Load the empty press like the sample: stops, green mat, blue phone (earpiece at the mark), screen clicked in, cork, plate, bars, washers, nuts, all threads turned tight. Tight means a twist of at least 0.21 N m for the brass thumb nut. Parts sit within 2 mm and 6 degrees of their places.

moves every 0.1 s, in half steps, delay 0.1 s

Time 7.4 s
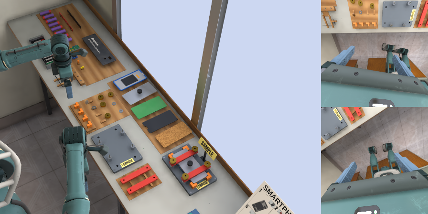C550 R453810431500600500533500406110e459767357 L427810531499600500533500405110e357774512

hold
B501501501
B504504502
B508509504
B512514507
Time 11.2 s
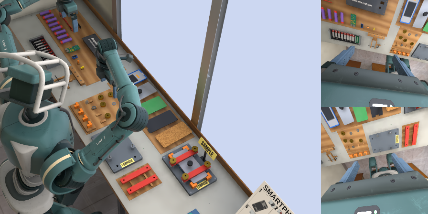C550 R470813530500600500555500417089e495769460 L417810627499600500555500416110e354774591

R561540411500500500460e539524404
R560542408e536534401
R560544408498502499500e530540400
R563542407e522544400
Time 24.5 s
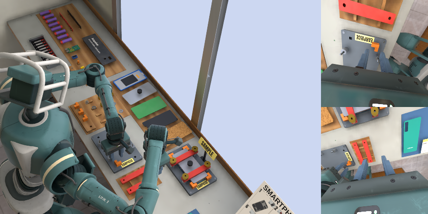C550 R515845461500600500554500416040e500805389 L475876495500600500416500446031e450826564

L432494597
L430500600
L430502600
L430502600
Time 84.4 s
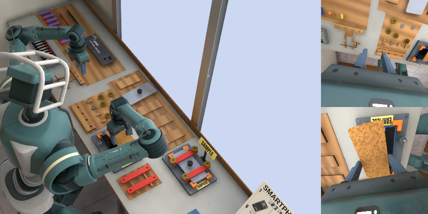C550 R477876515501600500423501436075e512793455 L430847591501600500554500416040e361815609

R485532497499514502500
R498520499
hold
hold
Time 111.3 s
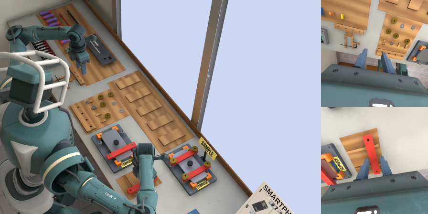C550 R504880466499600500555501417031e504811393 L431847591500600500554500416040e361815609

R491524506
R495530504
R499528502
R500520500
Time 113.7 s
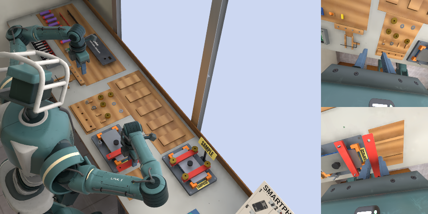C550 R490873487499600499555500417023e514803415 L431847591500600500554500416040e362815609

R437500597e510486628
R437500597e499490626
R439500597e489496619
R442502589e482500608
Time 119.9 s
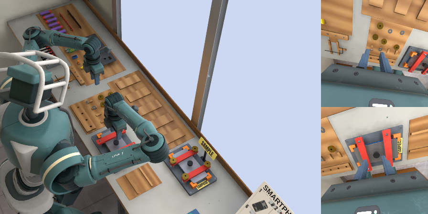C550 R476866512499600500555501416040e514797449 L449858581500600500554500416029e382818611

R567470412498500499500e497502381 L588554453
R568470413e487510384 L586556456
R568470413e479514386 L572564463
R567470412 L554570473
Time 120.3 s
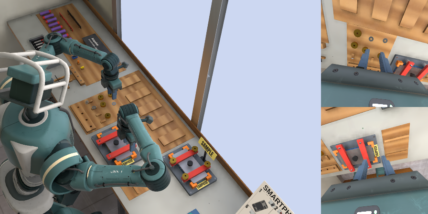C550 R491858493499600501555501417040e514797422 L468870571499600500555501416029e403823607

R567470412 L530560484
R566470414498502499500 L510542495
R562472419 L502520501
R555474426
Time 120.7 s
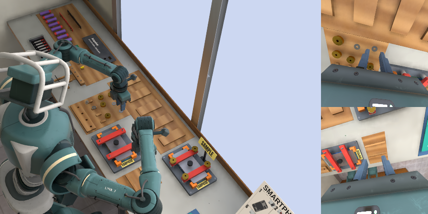C550 R505852474499600501555501416040e507802399 L476883567500600500555500416029e411829603

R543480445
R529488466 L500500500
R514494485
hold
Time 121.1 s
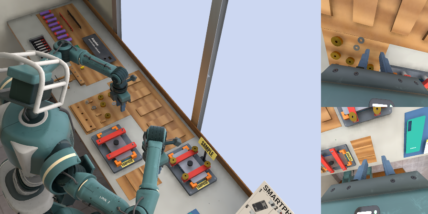C550 R514848462500600501555501416040e501807389 L476884567500600500555500416029e410830603

hold
R500500500 L499492509e495488504
L497486522
L492490549
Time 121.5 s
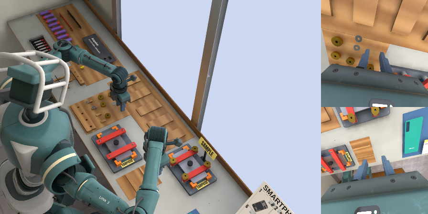C550 R515847461500600500555500416040e501807389 L476883568500600500555500416029e410829604

L488498569
L489508557
L494514532
L498510513502502501500
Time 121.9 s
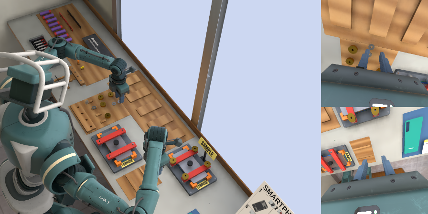C550 R515847461500600500555500416040e501807389 L474882579500600500555500416029e404828606

hold
hold
hold
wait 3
L499512502
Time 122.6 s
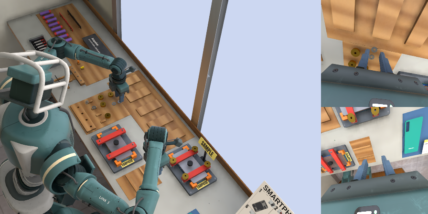C550 R515847461500600500554500416040e501807389 L474884581499600501554501416029e403828606

L499524502
L501528503
L502526501
L500518500
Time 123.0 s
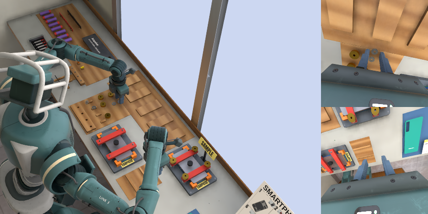C550 R515847461500600500555500416040e501807389 L474888581499600501554501416029e403830606

hold
hold
L500502500500500500486
hold
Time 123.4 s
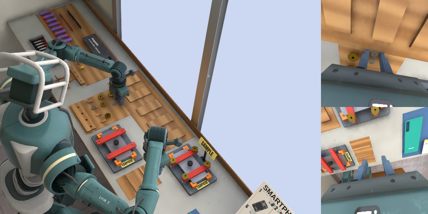C550 R515847461500600500555500416040e501807389 L473890581499600500554501416029e403831606

L500502500
hold
hold
L500502500500498500496
hold
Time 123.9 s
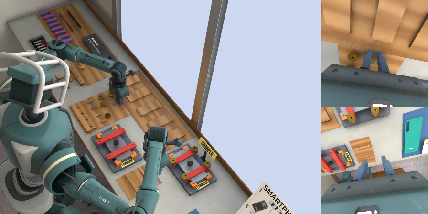C550 R515847461500600500554500416040e501807389 L474890581500600500554501416018e403831606

hold
L500490500
L500472500
L501442491
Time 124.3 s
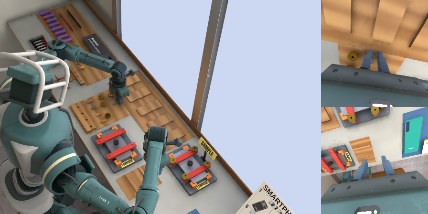C550 R515847461500600500554500416040e501807389 L473889581499600500555501416018e403831606

L503426478e512462500
Re497490498 L508438443
L511462409
L512482393
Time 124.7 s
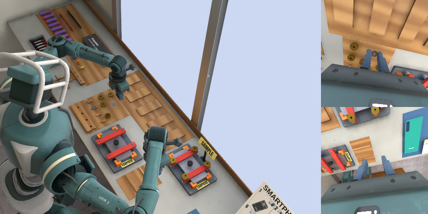C550 R515847461500600500554500416040e501806389 L474876575500600500555500416018e406824606

L514494387
L516500388
L514502390
L513502396
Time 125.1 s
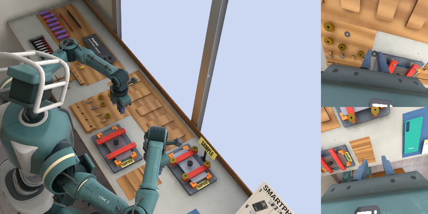C550 R515847461500600500555500416040e501806389 L478873551500600501555501416018e421825598

L511502409
L507508442
L503514473
L501510491
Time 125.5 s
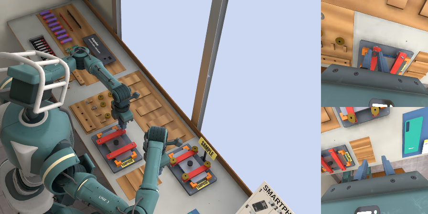C550 R515847461500600500555500416040e501806389 L480874532499600501555501416018e433826589

L501502498
hold
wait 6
L500502500
L500506500
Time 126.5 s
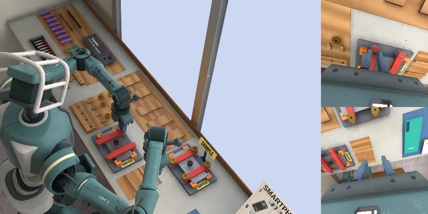C550 R515847461500600500555500416040e501806389 L480876531500600500555501416018e433827588

L500510500
L500510500
L500508500e499498502
L500508500e499498502
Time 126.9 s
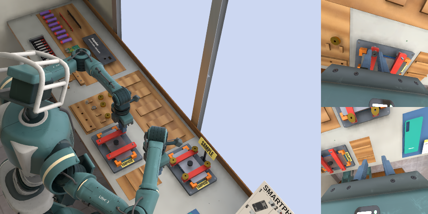C550 R515847461500600500555500416040e501806389 L480877531500600500555500416018e433828588

L500508500e500500500
L500510500
hold
L500504500
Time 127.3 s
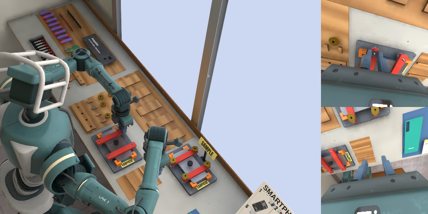C550 R515847461500600500555500416040e501806389 L480879531500600500555501416018e433827588

L500502500
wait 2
L500502500499502502510
L500502500499502502509
L500502500500500500500
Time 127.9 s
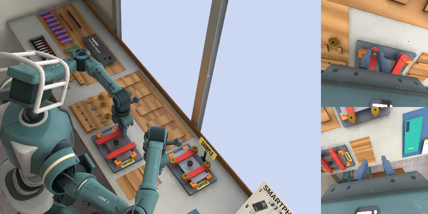C550 R515847461500600500555500416040e501806389 L480879531499600500554500416026e433828588

hold
L500492500
L500480500
L487474513
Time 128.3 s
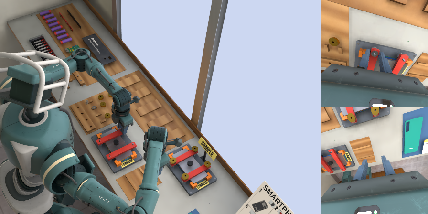C550 R515847461500600500555500416040e501806389 L480878531499600500554501416027e433828588

L467474536
L446482560500500500503
L433492573
L427498579
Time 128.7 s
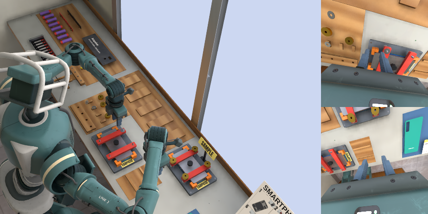C550 R515847461500600500555500416040e501806389 L471874540500600500554500416030e425825595

L424500580
L423502581e392492544
L426502581
L433510573
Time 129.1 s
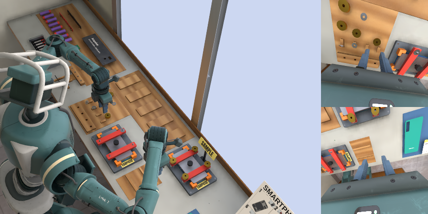C550 R515847461500600500555500416040e501806389 L455874558500600500554500416030e402825607

L443528561
L461538541
L485534519
L497522505
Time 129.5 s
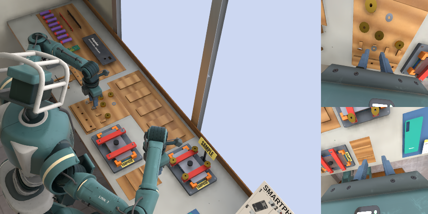C550 R515847461500600500555500416040e501806389 L444880570499600500554500416030e382826611

L500510500
hold
hold
hold
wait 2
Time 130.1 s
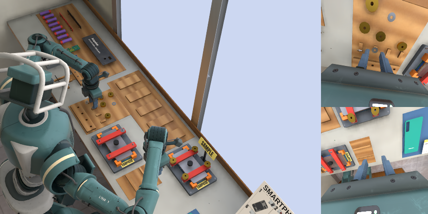C550 R515847461500600500555500416040e501806389 L444882570499600500554500416030e381827610

hold
L501512498
L501524498501500498500
L501528498
L500524500
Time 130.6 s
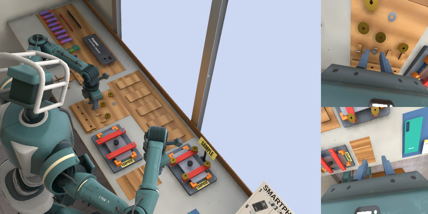C550 R515847461500600500555500416040e501806389 L444885569500600500554500416030e381829610

L500516500
L500508500
L500502500
hold
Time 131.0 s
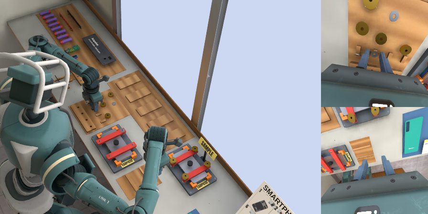C550 R515847461500600500555500416040e501806389 L444888569500600500554500416030e381830610

L500500500500500500485
hold
L500500500
hold
hold
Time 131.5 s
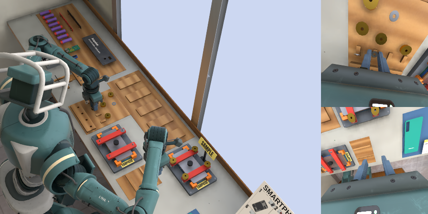C550 R515847461500600500555500416040e501806389 L444888569500600500554500416019e381830610

hold
L500486500500500500494
L499468497
L504446483
L508432462e539470499
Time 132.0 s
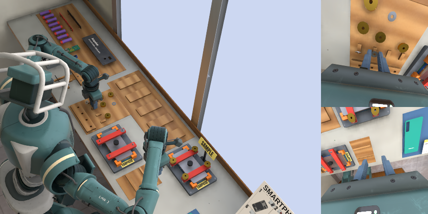C550 R515847461500600500555500416040e501806389 L444883569500600500554500416019e381829610

L515448429
L521476402
L526494390
L527498386
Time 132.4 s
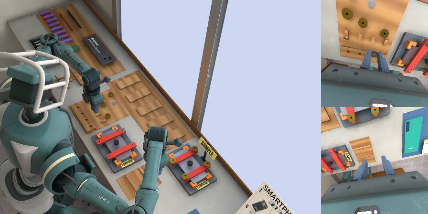C550 R515847461500600500555500416040e501806389 L448874552500600501554501416019e396825609

R500500500 L525500385
L524500389e609500440
L523502395e595498438
L520502408
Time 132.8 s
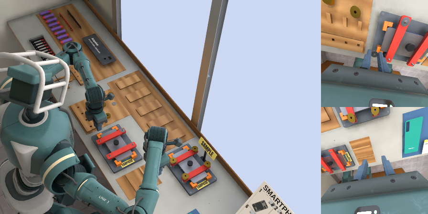C550 R515847461500600500555500416040e501806389 L454874527500600501554501416019e422826597

L513508439
L507512471
L501510491
hold
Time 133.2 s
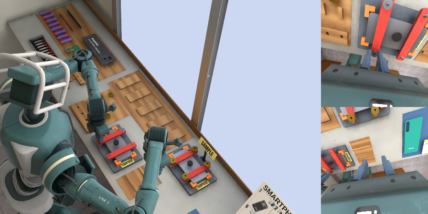C550 R515847461500600500555500416040e501806389 L456876515500600501554501416019e435827587

L500500500
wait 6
L500502500
L500506500499500502500
L500508500
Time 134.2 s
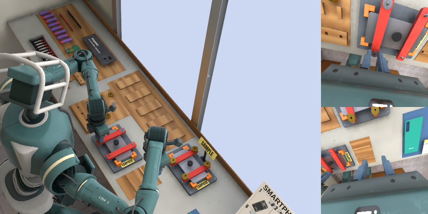C550 R515847461500600500555500416040e501806389 L456876515500600501554500416019e435827587

L500508500
L500508500
L500508500
L500508500
